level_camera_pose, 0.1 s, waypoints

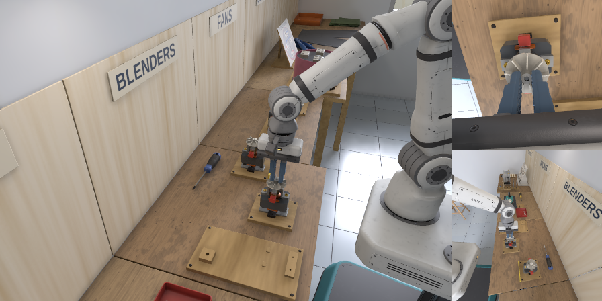R 143 557 720, 1 100 0, -95 1 32, 12. Camera 695, 0 55 84, 100 0 0
R536639430501600500405501532012

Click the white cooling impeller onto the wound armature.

R536642430501600500405501533000
